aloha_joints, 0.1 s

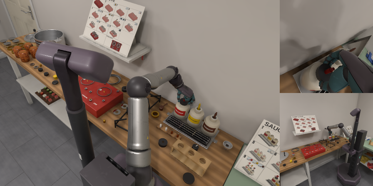R joints -43 41 -37 74 -15 62 82, 631 99 134, 0 0 -100, 49 -87 0, 45, tips 13 17 124, 25 76 125, 6 77 125, -10 43 56, -22 42 51. Torso joints 616. Base. Camera -252 -216 942, 61 46 -65, 64 -77 5
[-0.746, 0.711, -0.639, 1.293, -0.253, 1.086, 1.434, 0.47, 0.013, 0.017, 0.124, 0.025, 0.076, 0.125, 0.006, 0.077, 0.125, -0.010, 0.043, 0.056, -0.022, 0.042, 0.051, 0.616, 0.000, 0.000, 0.000]

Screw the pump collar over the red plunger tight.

[-0.746, 0.715, -0.641, 1.287, -0.251, 1.096, 1.442, 0.50, 0.013, 0.014, 0.124, 0.025, 0.079, 0.125, 0.006, 0.080, 0.125, -0.010, 0.043, 0.056, -0.021, 0.041, 0.052, 0.616, 0.000, 0.000, 0.000]
